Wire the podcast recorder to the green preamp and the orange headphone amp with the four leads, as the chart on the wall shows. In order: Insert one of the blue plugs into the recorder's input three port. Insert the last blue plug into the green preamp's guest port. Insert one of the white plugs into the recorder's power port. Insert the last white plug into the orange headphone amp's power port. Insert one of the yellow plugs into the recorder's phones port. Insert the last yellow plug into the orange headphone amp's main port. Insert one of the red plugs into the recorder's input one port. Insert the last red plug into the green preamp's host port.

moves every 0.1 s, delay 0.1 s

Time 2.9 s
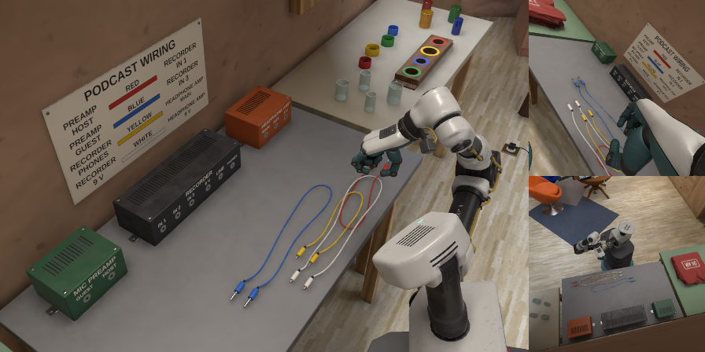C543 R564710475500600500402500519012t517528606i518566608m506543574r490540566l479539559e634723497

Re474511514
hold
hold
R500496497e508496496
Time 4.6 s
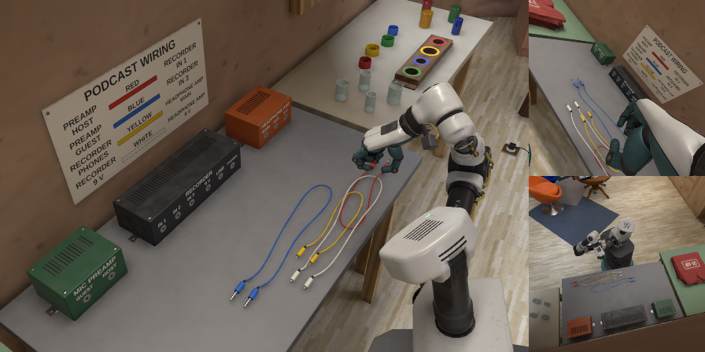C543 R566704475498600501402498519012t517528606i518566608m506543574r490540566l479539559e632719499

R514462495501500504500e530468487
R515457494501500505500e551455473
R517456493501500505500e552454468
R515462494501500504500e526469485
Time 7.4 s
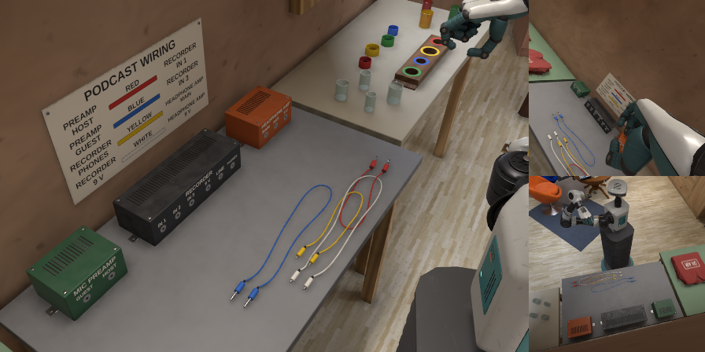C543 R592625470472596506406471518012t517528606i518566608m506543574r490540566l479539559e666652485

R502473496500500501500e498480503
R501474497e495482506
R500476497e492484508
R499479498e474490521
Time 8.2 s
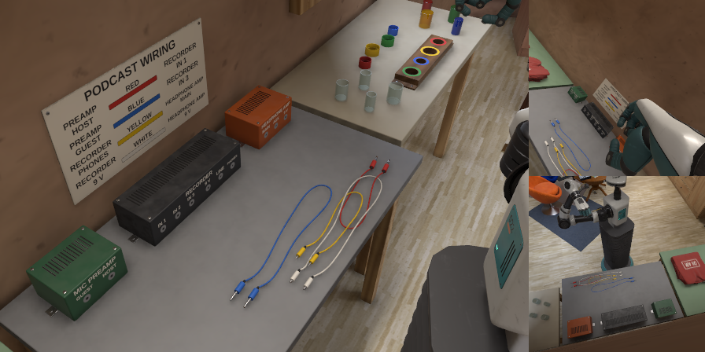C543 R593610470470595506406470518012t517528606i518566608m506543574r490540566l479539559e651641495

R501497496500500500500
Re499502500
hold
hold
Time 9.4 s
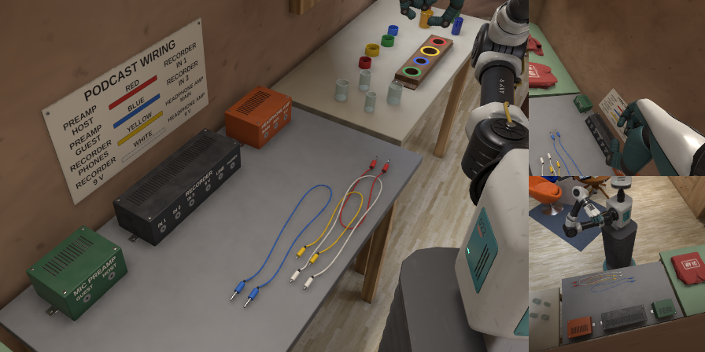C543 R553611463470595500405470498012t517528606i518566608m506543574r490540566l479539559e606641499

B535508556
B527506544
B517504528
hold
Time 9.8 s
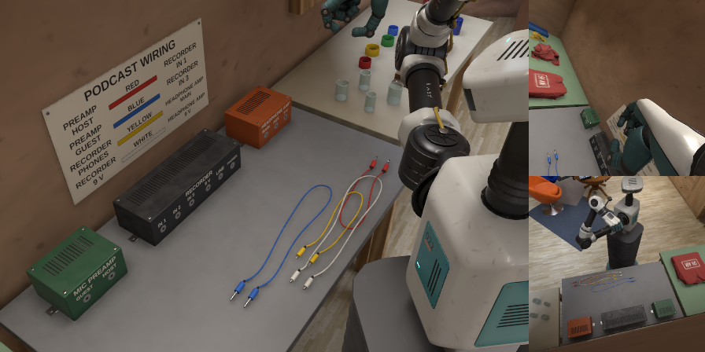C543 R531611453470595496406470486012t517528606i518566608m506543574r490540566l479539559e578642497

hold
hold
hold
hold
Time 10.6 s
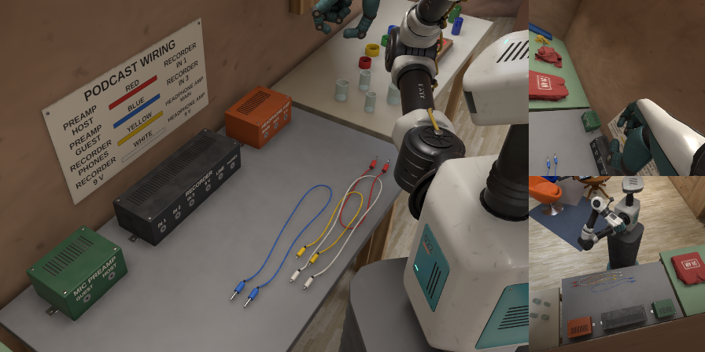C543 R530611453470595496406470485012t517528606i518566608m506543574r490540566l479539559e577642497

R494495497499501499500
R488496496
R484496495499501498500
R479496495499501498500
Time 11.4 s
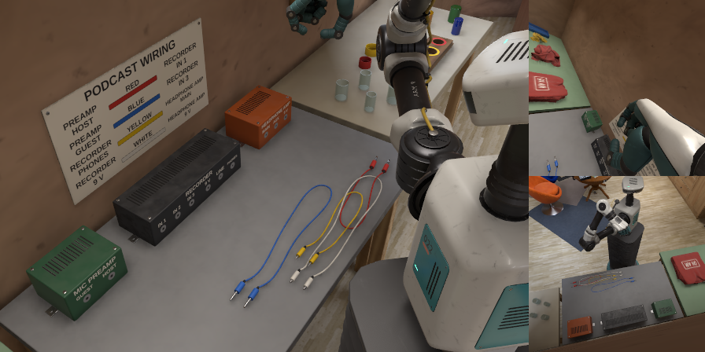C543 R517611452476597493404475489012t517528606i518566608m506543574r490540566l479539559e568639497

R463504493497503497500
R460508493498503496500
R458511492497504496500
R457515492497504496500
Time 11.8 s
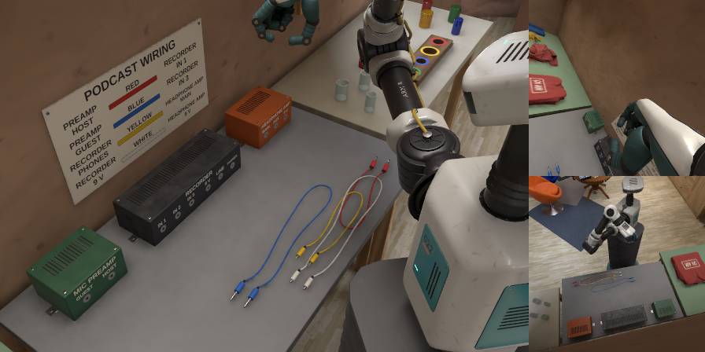C543 R503615451480598490402479493012t517528606i518566608m506543574r490540566l479539559e558640496

R456519492497504495500
R456524492497504495500
R455529491496505495500
R457534491496506495500
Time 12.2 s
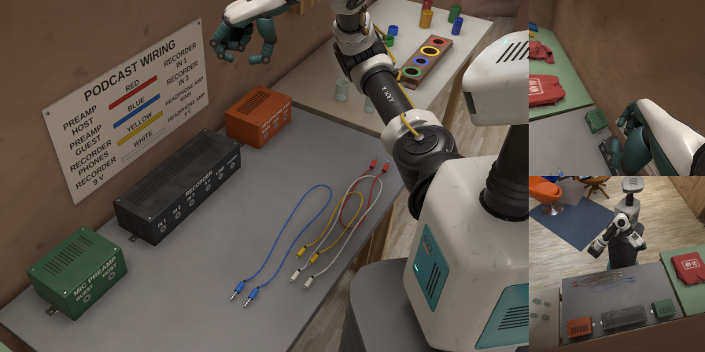C543 R484627448488598485401488501012t517528606i518566608m506543574r490540566l479539559e548645494

R459539492496506494500
R462543493497507494500
R465548493497507494500
R469553493497507494500
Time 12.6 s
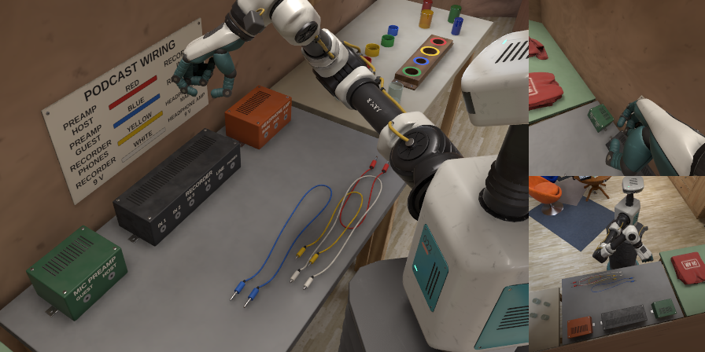C543 R468646446495598480401497510012t517528606i518566608m506543574r490540566l479539559e538657491

R474556495497508494500
R479557496497508494500
R483559497497508494500
R488561497498508494500
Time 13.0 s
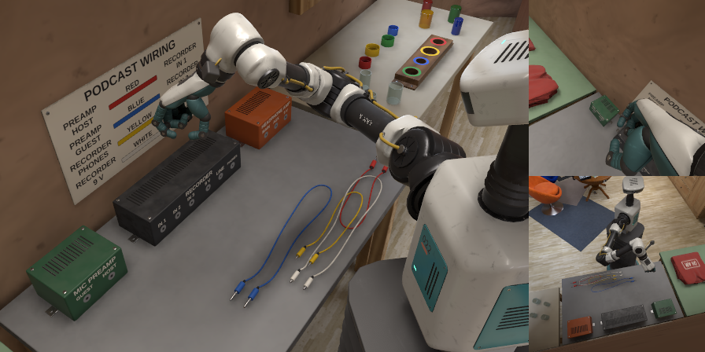C543 R460667445501597476402506520012t517528606i518566608m506543574r490540566l479539559e538668488

R493561498499509493500
R498560499499509493500
R503558500500508494500
R507556501500507495500
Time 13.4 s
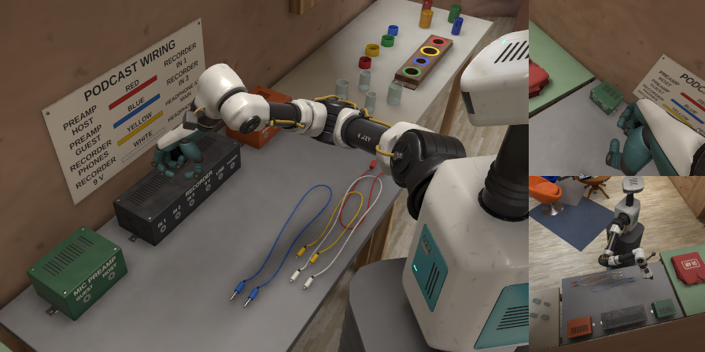C543 R458696445508596473407517532012t517528606i518566608m506543574r490540566l479539559e542683484

R511553501500507495500
R513550502501508495500
R515545502501507495500
R516541502501506495500
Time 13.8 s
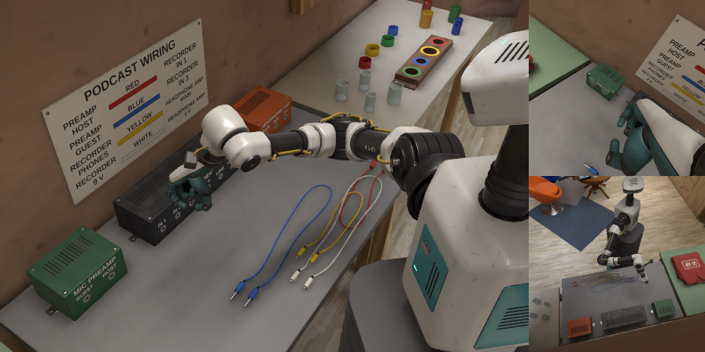C543 R463715446512595472412523541012t517528606i518566608m506543574r490540566l479539559e550692482

R516537503502505495500
R516533503502505496500
R515528502501505497500
R514523501501504497500
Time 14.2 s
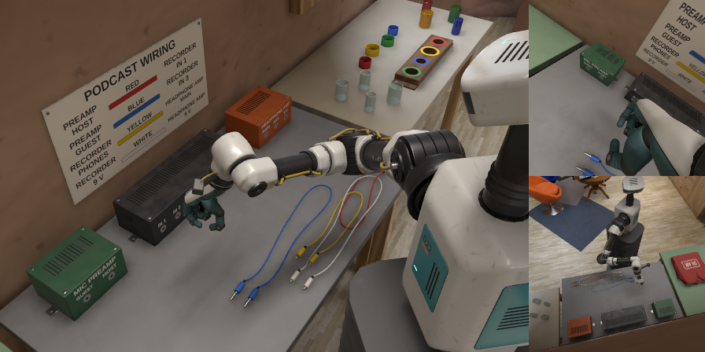C543 R470730448515595473417527548012t517528606i518566608m506543574r490540566l479539559e557698479

R512519501501503497500
R510514501501502498500
R507509500501501499500
R504505500
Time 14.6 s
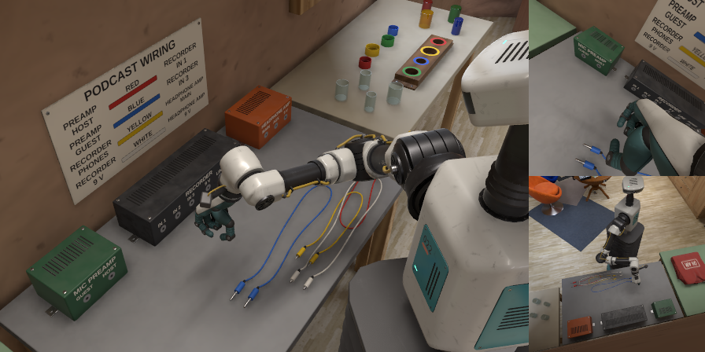C543 R475738449518595473420529552012t517528606i518566608m506543574r490540566l479539559e561700478

hold
hold
hold
R499498498
R500500498500501500500
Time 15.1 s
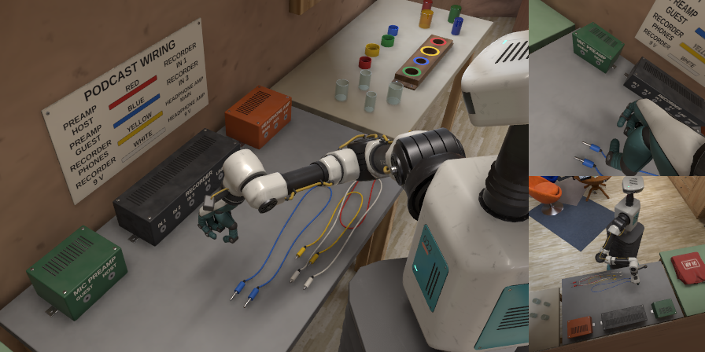C543 R475739449518595473420529552012t517528606i518566608m506543574r490540566l479539559e562700478

R505509497500501503500
R511521496499501507500
R520532495498501512500
R526538495497501515500
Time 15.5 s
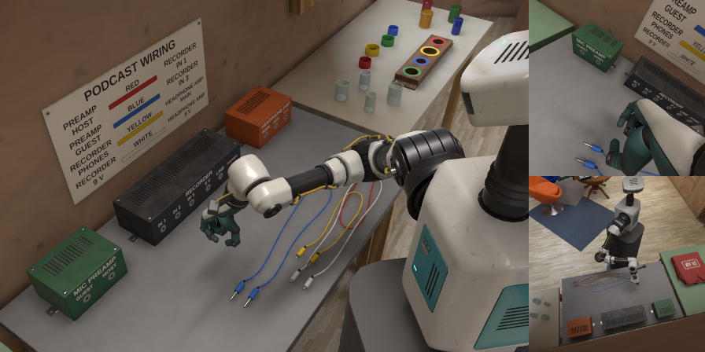C543 R478745448511595472419525552012t517528606i518566608m506543574r490540566l479539559e571700479

R533542497495500517500
R538544500494500519500
R538540500494499518500
R530530499495499514500
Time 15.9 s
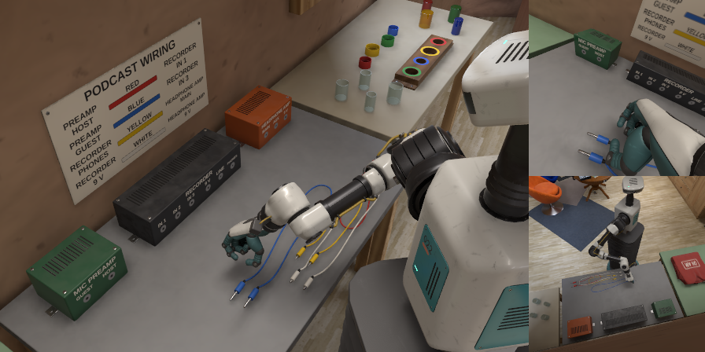C543 R493764448485593465414505551012t517528606i518566608m506543574r490540566l479539559e595697476

R519519499497499509500
R507508498
hold
hold
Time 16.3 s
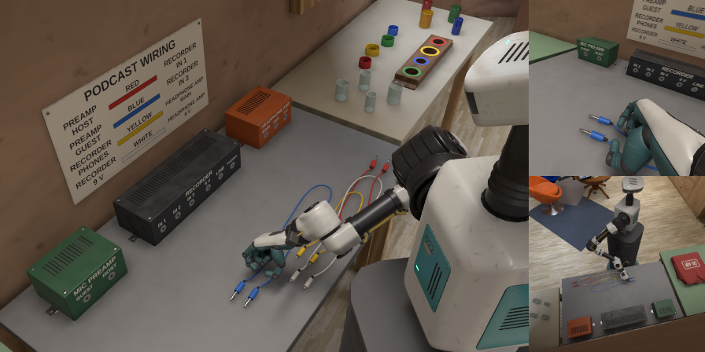C543 R498770448478590463414500551012t517528606i518566608m506543574r490540566l479539559e602698472

hold
hold
hold
R499498498
hold
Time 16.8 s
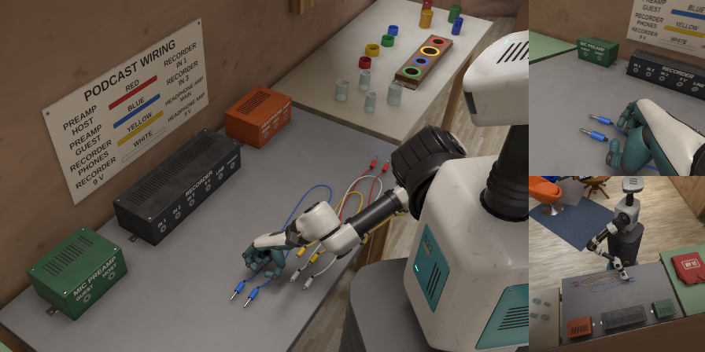C543 R498769448478590463414500551012t517528606i518566608m506543574r490540566l479539559e602698472

R499498498
hold
hold
hold
R496506491500499500500
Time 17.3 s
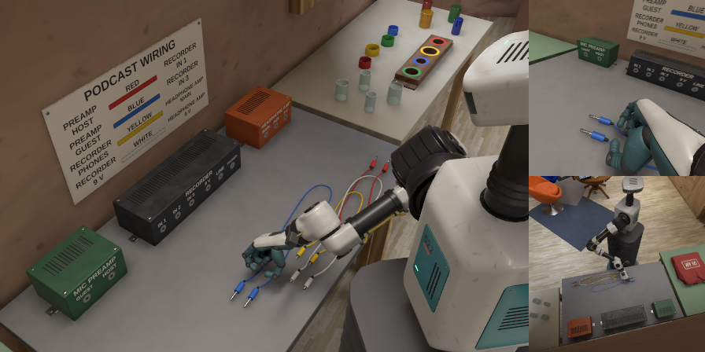C543 R498769447478590463414500551012t517528606i518566608m506543574r490540566l479539559e602698472

R493514483500498500500
R492519480
R493519484500499500500
R496512491
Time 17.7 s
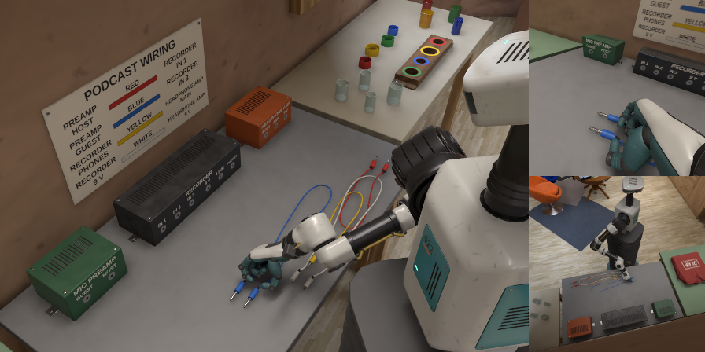C543 R495776441479590462413500549012t517528606i518566608m506543574r490540566l479539559e603710458

R498504497
hold
hold
hold
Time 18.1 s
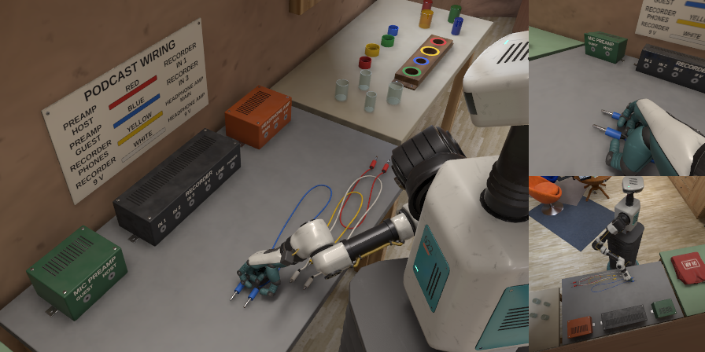C543 R495778441479590462413500549012t517528606i518566608m506543574r490540566l479539559e603711456

R499500498
R499502498
R498504499
R498505499
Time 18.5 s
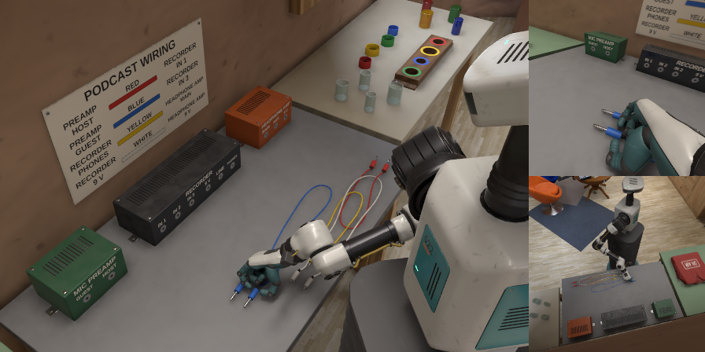C543 R495779440479590462413500549012t517528606i518566608m506543574r490540566l479539559e603712455

R498506499
R499499499
R500498500
hold
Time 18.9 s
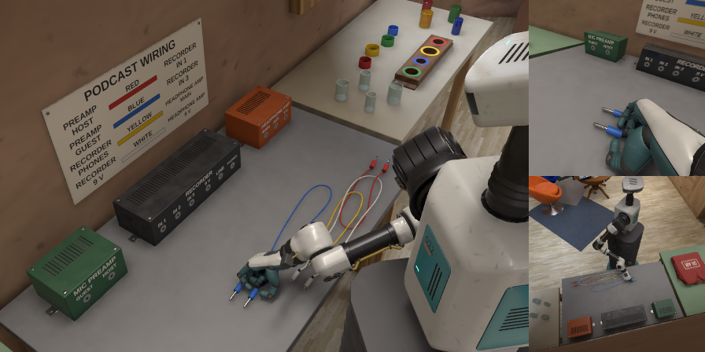C543 R495779441478590462413500549012t517528606i518566608m506543574r490540566l479539559e603712455

hold
hold
hold
hold
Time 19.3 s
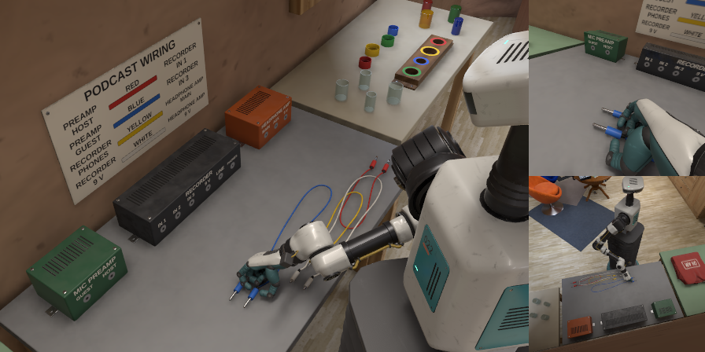C543 R495779441479590462413500549012t517528606i518566608m506543574r490540566l479539559e603712455

hold
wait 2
R501499498
R503500497
R505500496
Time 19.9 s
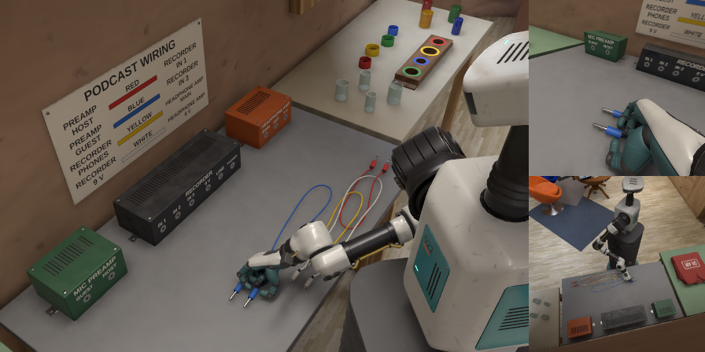C543 R495779440479590462413500549012t517528606i518566608m506543574r490540566l479539559e603712454

R505500496
R505500496
R504501496
R502503497
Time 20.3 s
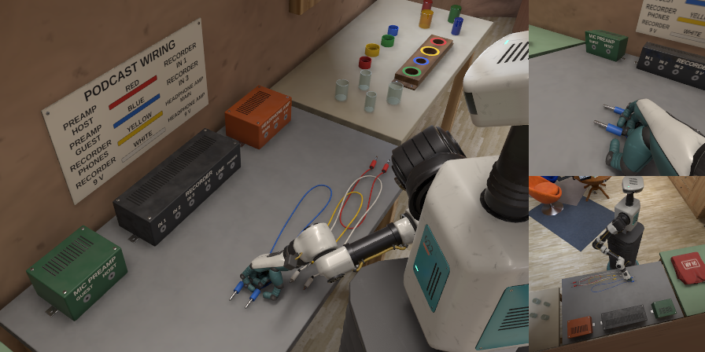C543 R497780439479590462413500549012t517528606i518566608m506543574r490540566l479539559e605712453

R500505499
R499505499
R499505499
R499499499
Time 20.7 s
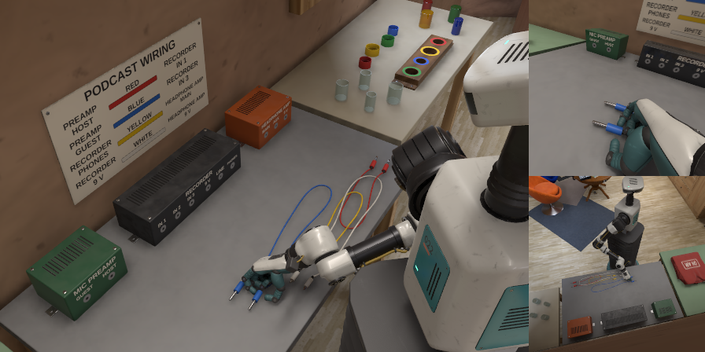C543 R498781439478590462413500549012t517528606i518566608m506543574r490540566l479539559e605713452

hold
hold
hold
R500499499
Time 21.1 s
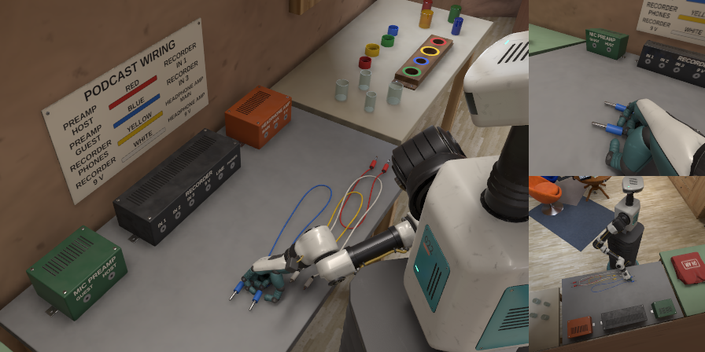C543 R497781439479590462413500549012t517528606i518566608m506543574r490540566l479539559e605713452

hold
hold
Rt500504500i500495500
Rt500505500
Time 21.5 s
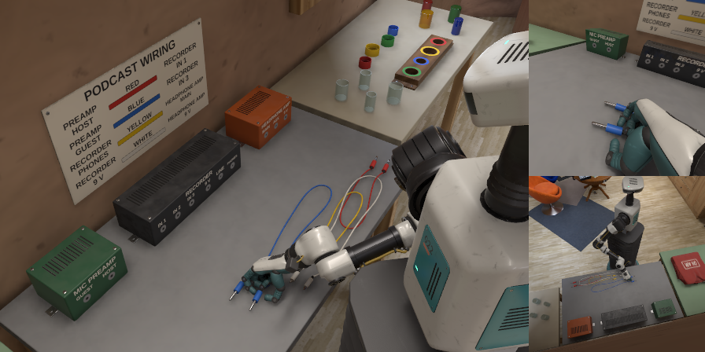C543 R498781439479590462413500549012t517528606i518566608m506543574r490540566l479539559e605713452

Ri500495500
Ri501495500
Ri501495500
Rt500501500i500497500
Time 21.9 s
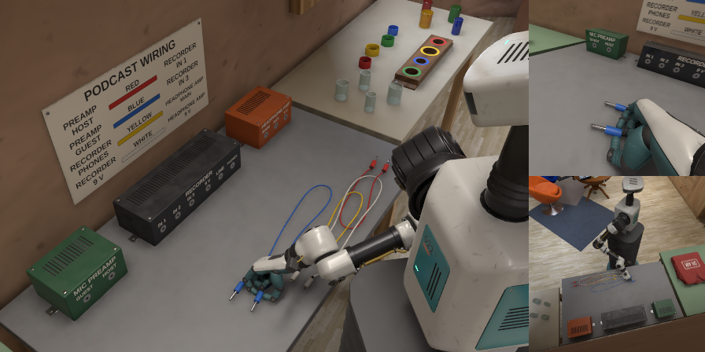C543 R498781439479590462413500549004t517533606i518561608m506543574r490540566l479539559e605713452

Rt500500499i500498498
Rt501505497i501495496m500500497r500501498l500500498
Rt501507496i501493495r500500497
Rt501504498i501496498m500500497r500500497l501500497
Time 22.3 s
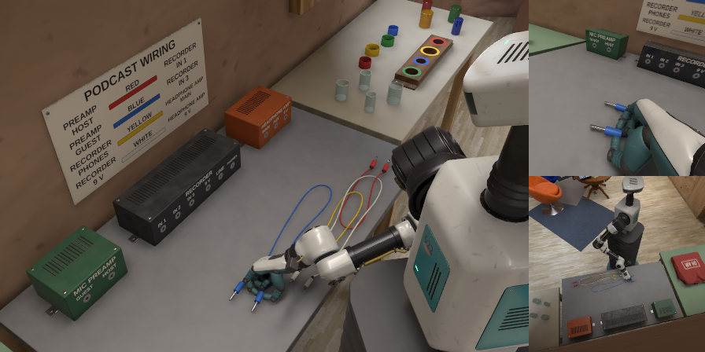C543 R498781439479590462413500549003t518533605i518559607m506543572r490540565l479539558e605713452

Rt500503499i500496499m500500497r500500497
Rm500500497r500500497l501501498
Rm500500497r500500497l500500498
Rm500500497r500500497l500500498
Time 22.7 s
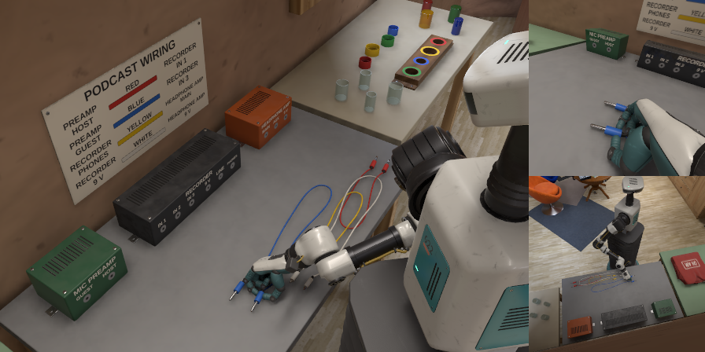C543 R498781439479590462413500549003t518534606i518559607m506543569r490540561l479540555e605713452

R499494499
R499484499m500500497r500501497l500501498
R495475504500504499500
R488470513499513498500
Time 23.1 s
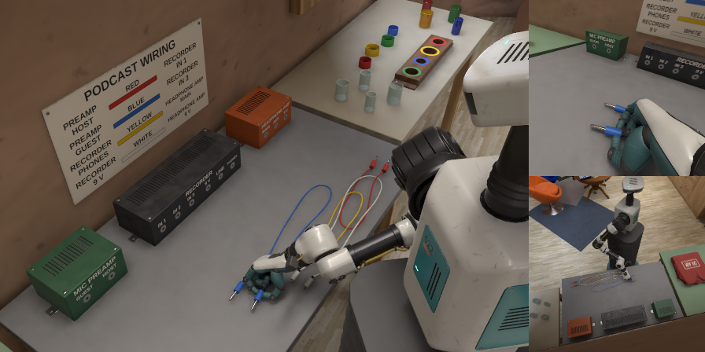C543 R497776440478590462414500550003t518534606i518559607m506543565r490540558l478541553e605710456

R481472522499521498500m500501498r500501499l500501498
R477478528499526498500i501495498
R476485531499528499500t500504498i501494498m500501499r500501499
R477490532498529499500t500505497i501493497r499501499
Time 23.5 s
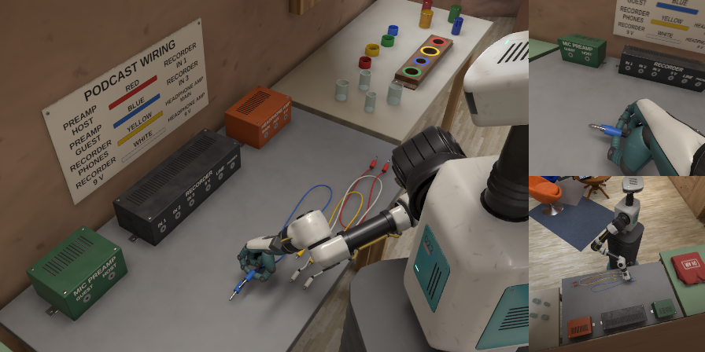C543 R488767451469590469435504576003t518534606i518559608m506544563r490541557l478541551e598710462

R480494532498529499500t501506497r499501499
R480497533498529499500t501508496i502492496r500502499
R481499534498529500500i502491495
R482500534498529500500
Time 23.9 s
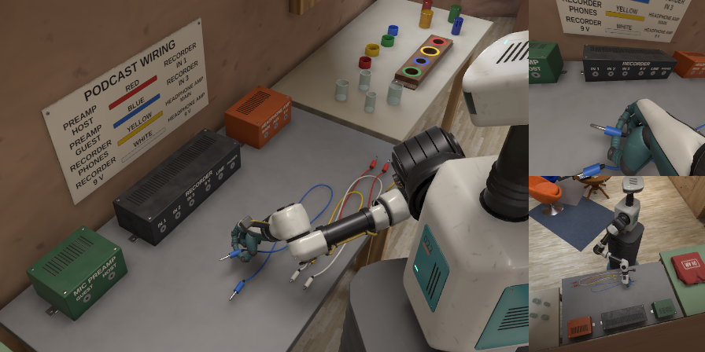C543 R480766466459589481472508596003t518534606i519558608m506545563r490543556l478542551e587714462

R483499534498529500500t501510495i502490495
R484499534498529500500i501490495
R485500533498528499500
R485501533498528499500t500509496i500491496
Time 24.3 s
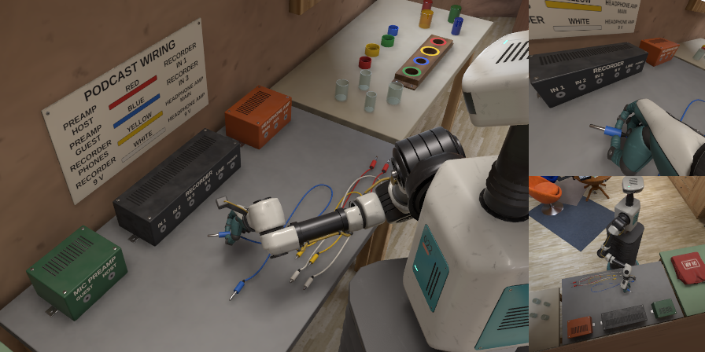C543 R473766481454589495512511599002t518534606i518558607m506545563r490543556l478542551e573717460

R485501533498529500500t501509496
R486502533498529500500t501510495i502490495
R486506531498525500500
R483511527499519500500
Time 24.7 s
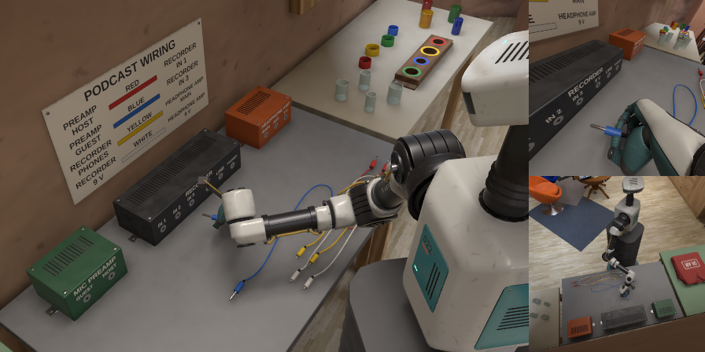C543 R467768496455589510549515586002t518534606i518558608m506545563r490543556l478542551e556718457

R483513521499512500500
R486510512500505500500
R492506506
Rt501509496i502492496
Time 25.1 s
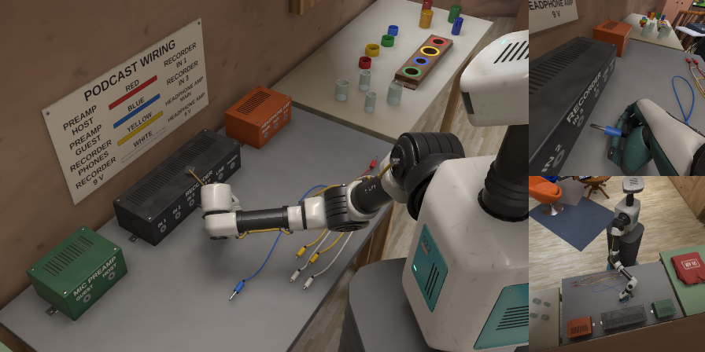C543 R462773502457589514558515580002t518534606i518558608m506545563r490543556l478542551e545717453

Rt501505497i501494497m500501499
R501498499500500500500t501504498i501495498
hold
hold
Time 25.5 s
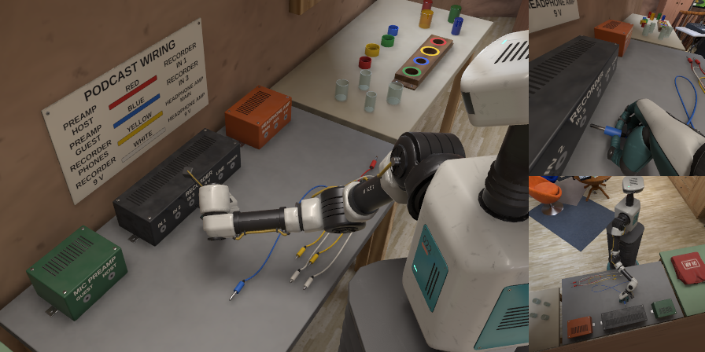C543 R462773502457589514558515580003t518534606i519558608m506545562r490543556l478542551e545717453

R496497502501502500500m500500501
R493497504501503501500
R492497504501502501500
R494498503
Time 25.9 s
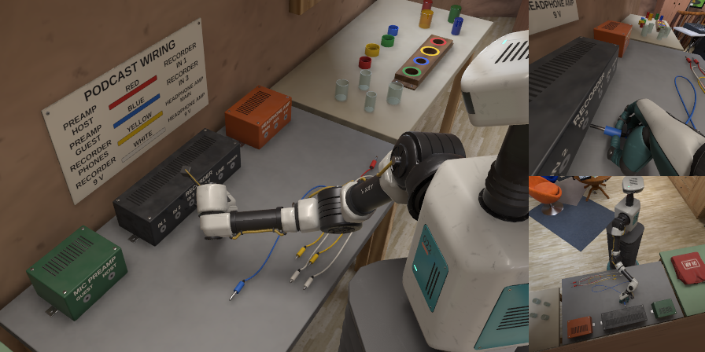C543 R460773504457589516560515579003t518534606i519558608m506546563r490543556l478542551e541716452

R495498503
R496498503
R497498501
hold
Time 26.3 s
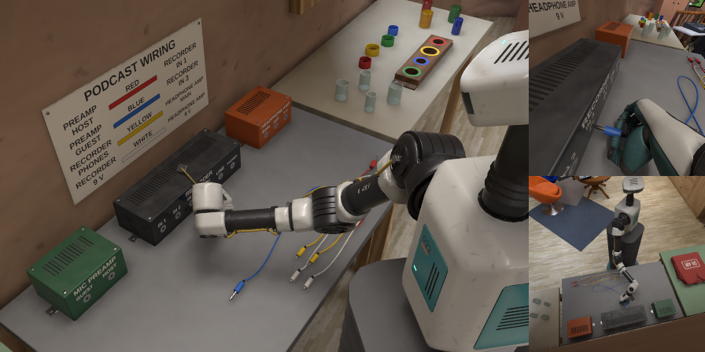C543 R457773505457589516560515578003t518534606i519558608m506546563r490543556l478542551e539715451

hold
hold
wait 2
R502497500
hold
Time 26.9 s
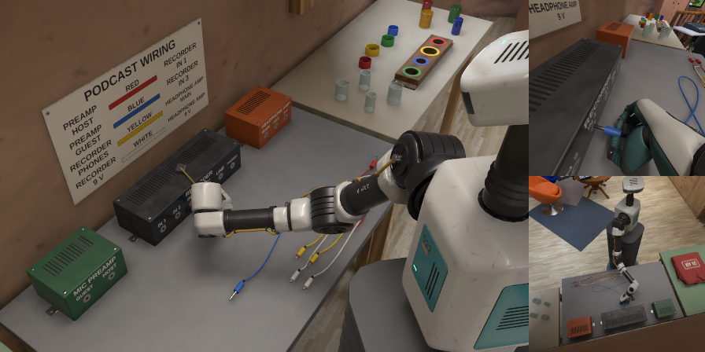C543 R457773505457589516560515578003t518534606i519558608m506546563r490543556l478542551e539715451

hold
hold
R500498499t500508496i501492496m500499501r499499501l500500501
R498498500t501512494i502488493
R497498501
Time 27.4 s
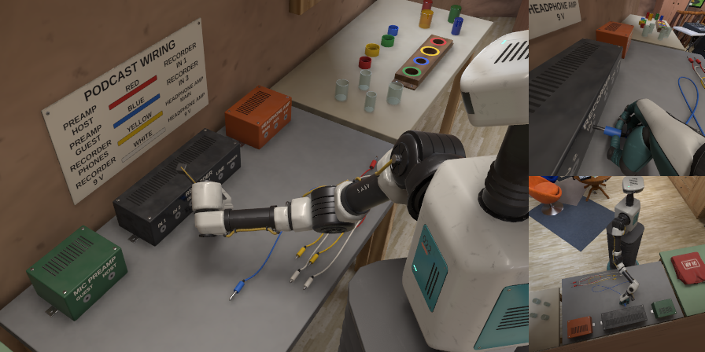C543 R457773506457589517560515578003t518534606i519558608m506545564r490543556l478542551e538715451

R496498502t501513493i502487493m500500499
R495498502r500501499l501500499
R494497502t501514492i501486492
R493497502t503517491i503484491
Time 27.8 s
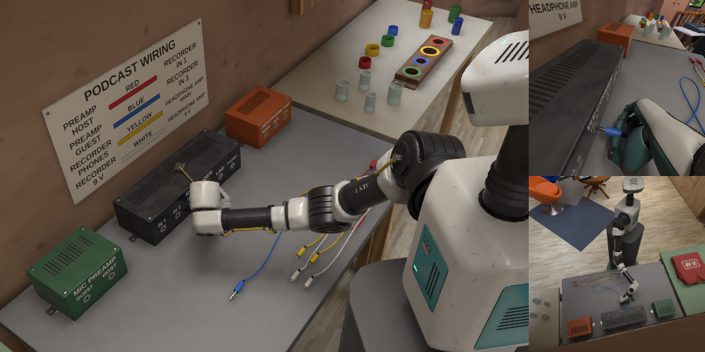C543 R456773507457589517560515578002t517534606i519558608m506545563r490543556l478542551e536714451

R493497502t503519489i503482489
R492497503t504521487i504480487
R492496503t504524485i505478485
R491496504t505525483i506476483
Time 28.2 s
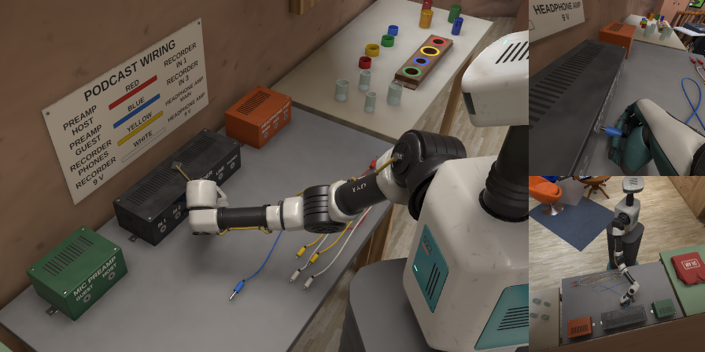C543 R454773507457589516561515578002t516535606i518558608m506545563r490543556l478542551e533713450

R490496504
R489496505i506476482
R489496504
R489496504
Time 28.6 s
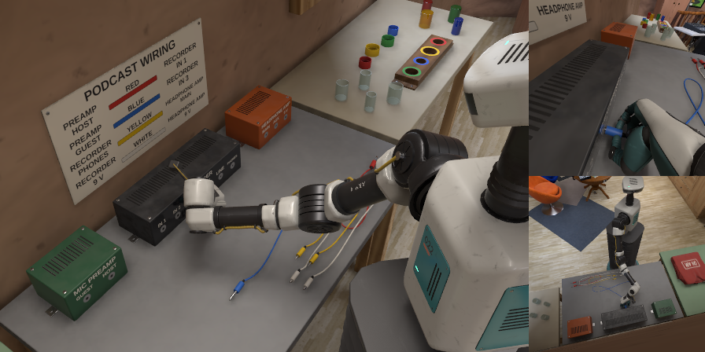C543 R452773509457589516561515578001t516535606i518558608m506545563r490543556l478542551e529712449

R489495503
hold
hold
R490495503
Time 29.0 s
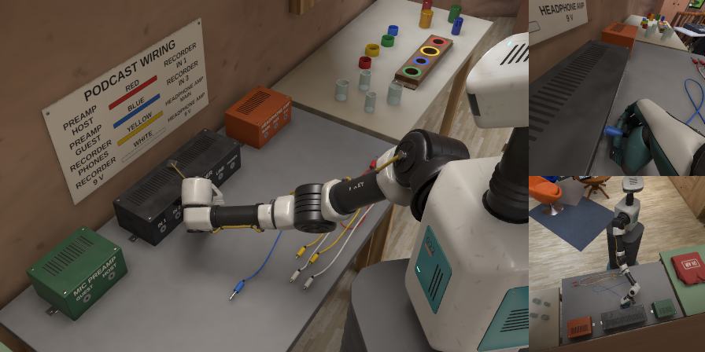C543 R451773509457589517561515578001t515535605i518558608m506545563r490543556l478542551e528711448

hold
hold
R494496502t503513493i503486492
R498497501t501500500i500499500
R500498501t501498500i500502500
